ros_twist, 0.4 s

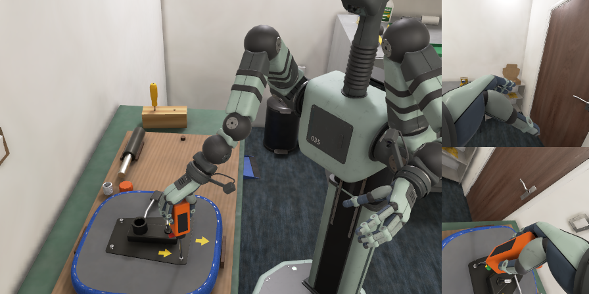R 576 -65 246, 8 -2 -100, 98 -18 8, 36, tips 11 7 104, 18 56 105, 3 56 105, -11 57 102. L 433 312 469, 75 -47 -47, -61 -76 -23, 81, tips 13 10 103, 18 -89 104, 3 -89 105, -11 -90 102. Base. Camera 944 594 992, -49 -65 -58, -81 59 2

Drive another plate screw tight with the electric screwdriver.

right_twist: {linear: {x: 0.000, y: 0.000, z: -0.001}, angular: {x: 0.00, y: -0.01, z: -0.02}}
right_gripper: {position: 0.021}
right_thumb: {thumb_x: 0.000, thumb_y: 0.000, thumb_z: 0.000}
right_index: {index_x: 0.000, index_y: 0.000, index_z: 0.000}
right_middle: {middle_x: 0.000, middle_y: 0.000, middle_z: 0.000}
right_ring: {ring_x: 0.000, ring_y: 0.000, ring_z: 0.000}
left_twist: {linear: {x: 0.000, y: 0.000, z: 0.000}, angular: {x: 0.00, y: 0.00, z: 0.00}}
left_gripper: {position: 0.081}
left_thumb: {thumb_x: 0.000, thumb_y: 0.000, thumb_z: 0.000}
left_index: {index_x: 0.000, index_y: 0.000, index_z: 0.000}
left_middle: {middle_x: 0.000, middle_y: 0.000, middle_z: 0.000}
left_ring: {ring_x: 0.000, ring_y: 0.000, ring_z: 0.000}
cmd_vel: {linear: {x: 0.000, y: 0.000}, angular: {z: 0.000}}
